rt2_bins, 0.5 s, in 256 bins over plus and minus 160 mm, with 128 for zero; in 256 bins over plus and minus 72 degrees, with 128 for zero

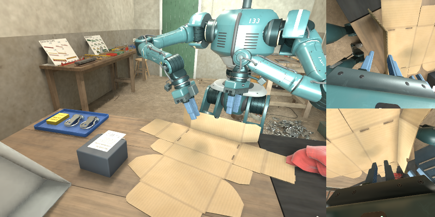R 449 -31 121, -7 44 -89, -100 -2 7, 20. L 321 76 121, 15 1 -99, 95 -28 14, 39. Base. Camera 1072 239 442, -76 -51 -40, -56 83 1

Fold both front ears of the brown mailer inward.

0 52 67 127 93 117 147 139 123 202 129 127 135 137 139 128 128 128
